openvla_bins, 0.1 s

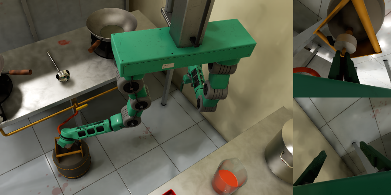R 318 -71 1997, -7 62 78, -96 18 -22, 104. L -525 278 1690, -34 25 91, -59 69 -41, 12. Base. Camera 1886, 7 -62 -78

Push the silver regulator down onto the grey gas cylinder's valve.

128 128 128 128 128 128 255 127 131 131 131 122 133 1 128 128 128
